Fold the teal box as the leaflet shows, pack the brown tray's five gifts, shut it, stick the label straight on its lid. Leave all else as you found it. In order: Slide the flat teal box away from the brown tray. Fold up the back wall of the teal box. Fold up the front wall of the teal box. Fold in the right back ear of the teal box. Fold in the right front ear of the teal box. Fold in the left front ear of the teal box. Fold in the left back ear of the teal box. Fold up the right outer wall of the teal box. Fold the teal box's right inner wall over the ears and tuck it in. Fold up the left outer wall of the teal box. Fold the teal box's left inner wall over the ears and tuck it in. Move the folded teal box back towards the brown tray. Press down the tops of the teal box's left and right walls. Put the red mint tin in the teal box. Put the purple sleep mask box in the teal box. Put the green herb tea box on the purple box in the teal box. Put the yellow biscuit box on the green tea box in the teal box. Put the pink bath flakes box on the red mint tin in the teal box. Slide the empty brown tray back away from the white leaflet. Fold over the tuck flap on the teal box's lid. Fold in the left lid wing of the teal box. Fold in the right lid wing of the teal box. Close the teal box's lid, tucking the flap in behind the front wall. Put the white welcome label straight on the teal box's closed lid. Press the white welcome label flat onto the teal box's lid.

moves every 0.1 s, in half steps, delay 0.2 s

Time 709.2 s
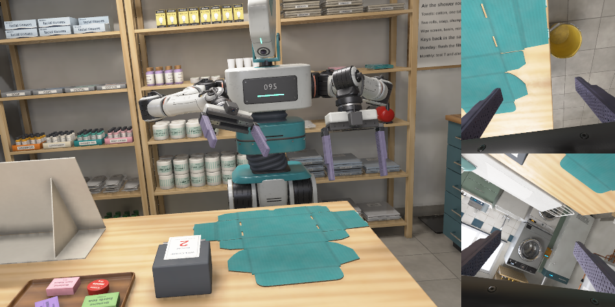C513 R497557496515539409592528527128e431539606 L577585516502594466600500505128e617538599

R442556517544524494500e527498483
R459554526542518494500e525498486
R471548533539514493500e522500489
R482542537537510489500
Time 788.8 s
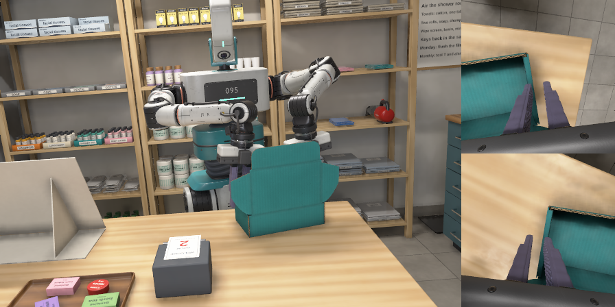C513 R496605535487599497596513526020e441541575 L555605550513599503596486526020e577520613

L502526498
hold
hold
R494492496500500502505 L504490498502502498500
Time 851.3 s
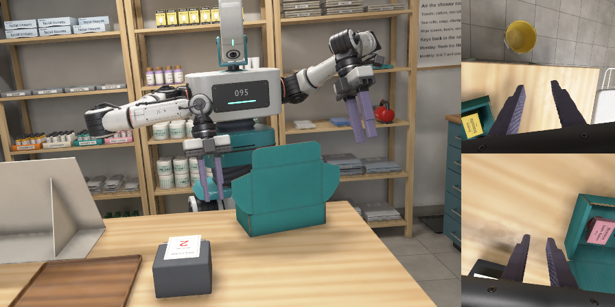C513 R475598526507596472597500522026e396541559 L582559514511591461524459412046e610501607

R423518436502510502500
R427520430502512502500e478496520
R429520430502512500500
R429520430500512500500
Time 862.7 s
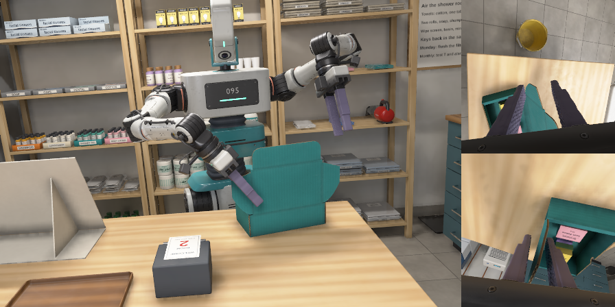C513 R510597518559580506476511597026e424549574 L574559542511591461524459412046e602501635

hold
R500500500
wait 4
R500500498
hold
R500500498
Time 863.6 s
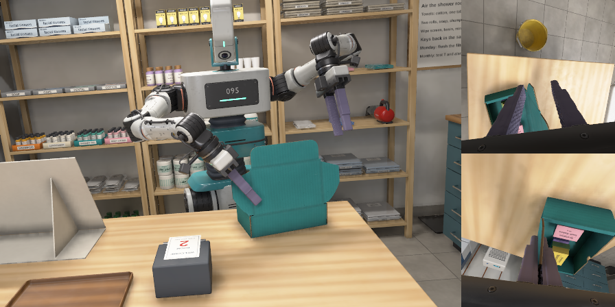C513 R510597518559581506476510597002e425549573 L574559542511591461524459412046e602502635

hold
hold
R498500508492502498500
R496502518484502496500
R494504522478500494500
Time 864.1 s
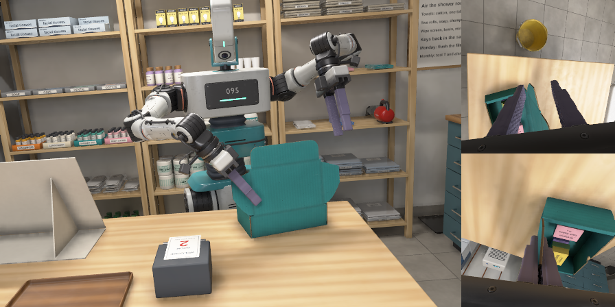C513 R510597518559580504477512596002e423549574 L574559542511591461524459412046e602502635

R496504518472498493500
R496504516470498493500
R498504514470498493500 L494500498
R500504510482498496500 L458502491
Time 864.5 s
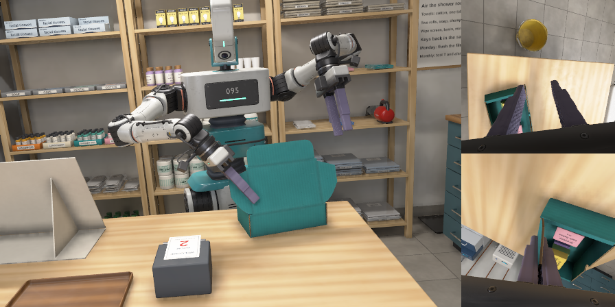C513 R509597522563577488478533592002e408553578 L574559542511591461524459412046e602502635

R500502504 L418506484500502500500
L402508480e445488457
L400506478e437488457
L400504480500502500500e435494459
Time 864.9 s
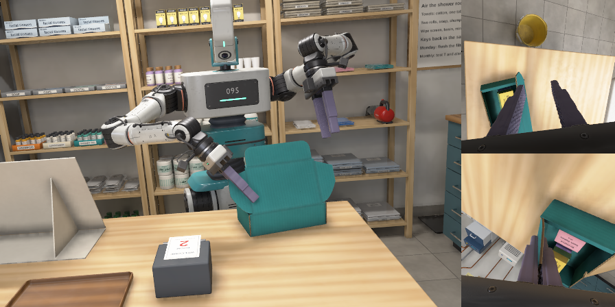C513 R509598524565574483478540589002e405554580 L559560539511591461523459411046e594500628

L402506480e435498463
L406506482e435500465
L416508486498502502500e443502471
L448512497
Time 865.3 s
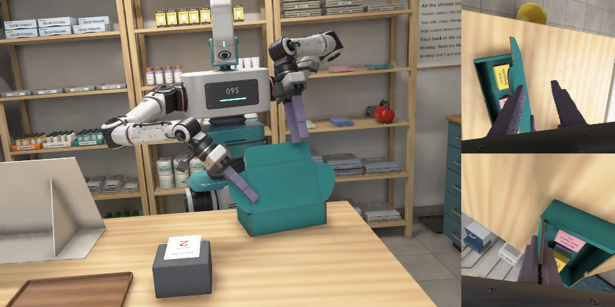C513 R509598524565574483478540589002e405554580 L538561535510592461522460411046e579499619

L480518512
L491528528
L491538538
R500500498500500500500 L491550538
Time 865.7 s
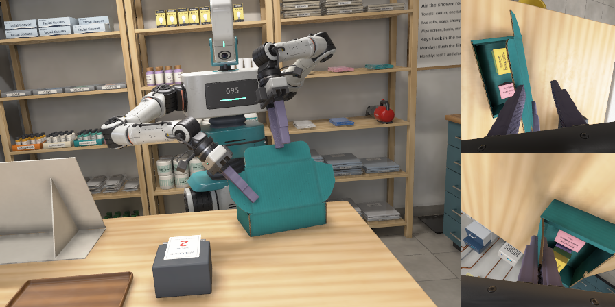C513 R509598524565574482478541589002e404554580 L530565537510591460522459412045e576499618

L493556532
L496552520e504510496
L500546510e498510494
L502544498
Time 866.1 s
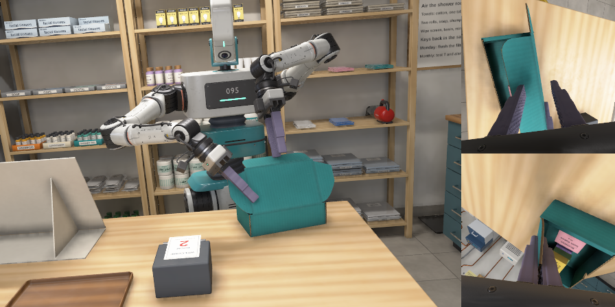C513 R509598524566573481478543588002e404555580 L528574543509591459522458412045e579501618

L504546488504500500503
L506552480502500500503
R498500498 L506556478502500500487
L506538482
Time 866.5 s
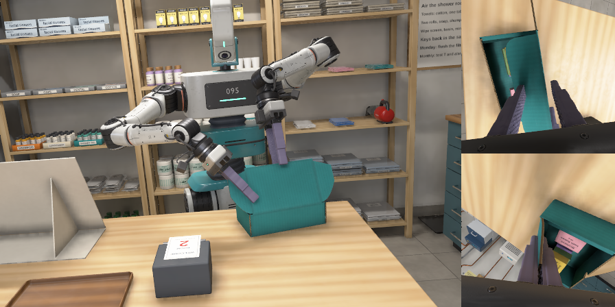C513 R509598524565573482478542588003e404555580 L529583540509591460522459412048e578505616

L506510486500500500473
L504498488
L504496486498500500467
L500498490
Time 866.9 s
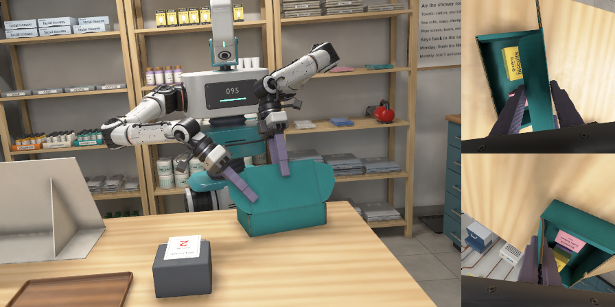C513 R509598524565574482478541589002e404554580 L530587537510591461522460411023e577508614

L500500492500502500497
hold
hold
hold
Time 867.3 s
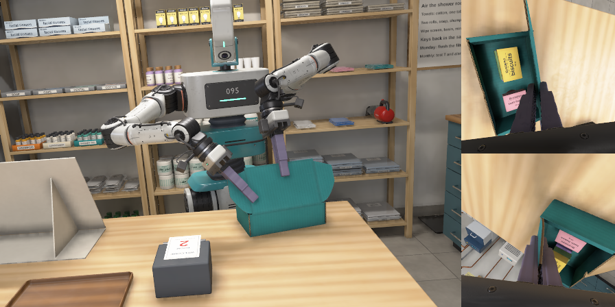C513 R509598524565574482478540589002e404554580 L531586536509591461522459411008e577509614

hold
R502500500500500500515
R502500500500500500511 L500502498500500500504
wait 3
L500500498500500500497
hold
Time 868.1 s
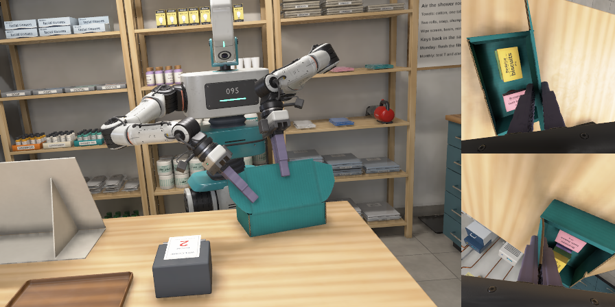C513 R509598524565574482478540589002e405554580 L530586536509592461522460411013e577509613

L500500500498500500496
R494500498
R472488497
R450476499
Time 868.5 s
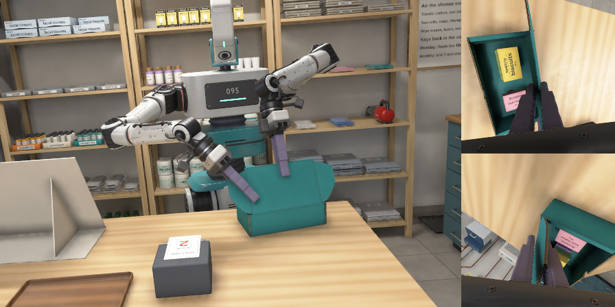C513 R509598524565574482478540589013e405554580 L531586535509591460522459411010e577509613

R440470501
R444470501
R468482499
Re494490502
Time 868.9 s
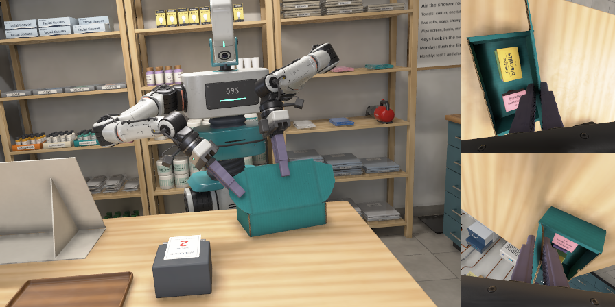C513 R496592524565574482478541589013e396552584 L531586535509591460522459411010e577509614

hold
R500500500500500500487
hold
hold
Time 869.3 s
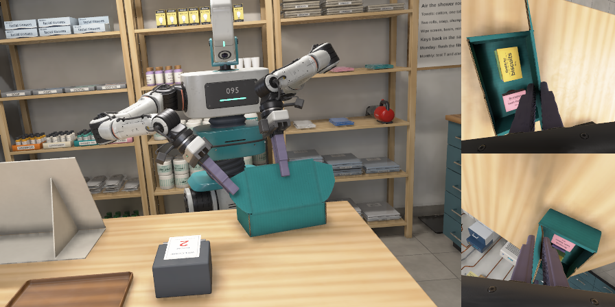C513 R495591524565574482478541589013e395551584 L531586535509591460522459411010e577509613

hold
hold
R500500500
hold
hold
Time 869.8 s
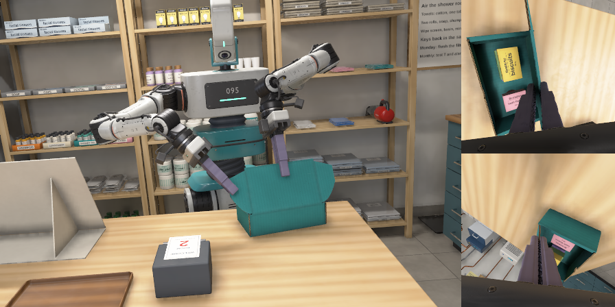C513 R495591524565574482478540589002e395551584 L531586535509591460522459411010e577509613

L498504506500500500516
L496506512500500500532
L496508516
L498500514500500500524
L496466524e504472514
L497432532e509456526
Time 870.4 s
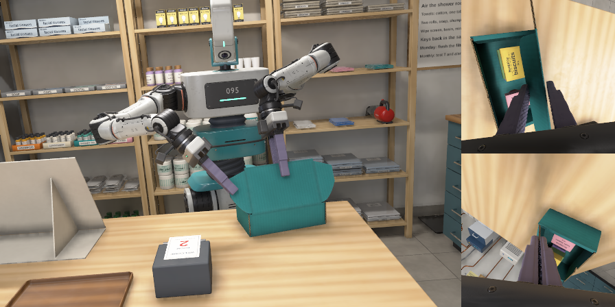C513 R495591524565574482478540589002e395551584 L530587538509591461522459411045e578508614

L521432534e529462533
L553448529502500500495e547474539
L582468522
L594484516500500500492
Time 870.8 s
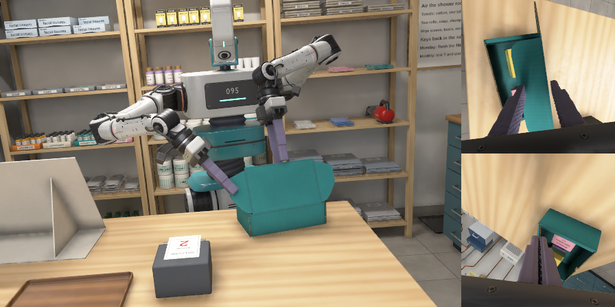C513 R495591524565574482478540589002e395551584 L531576544510591460522459411044e581501619

L596492512498502506500
L592498512498506512500e581522560
L574506507496510520500e577534560
L550510503493512528496e571548557
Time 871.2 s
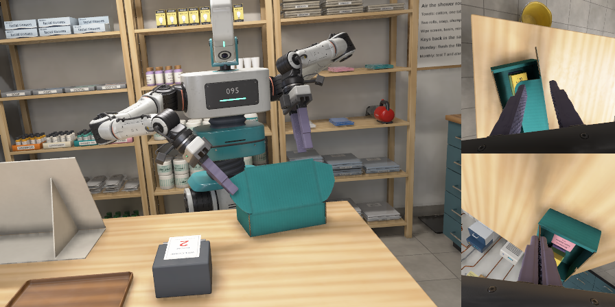C513 R495591524565574482478540589002e395551584 L553571548506591459522459411036e602503633

L536514501493514532500e561554553
L530514499493516532500e551554547
L528514499493516532500
L526514501491514532500
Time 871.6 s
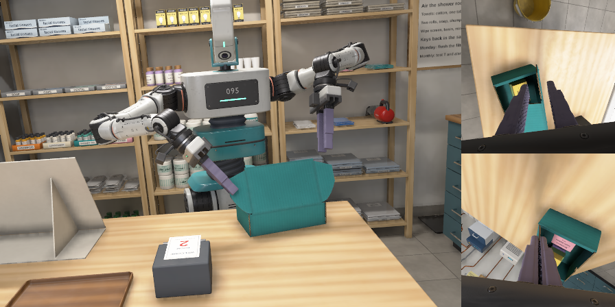C513 R495591524565574482478540589002e395551584 L563573549485588456522459411032e613511643

L524518496491514532500
L516526490493514530503
L489546474496508520500
L465562461498502508490
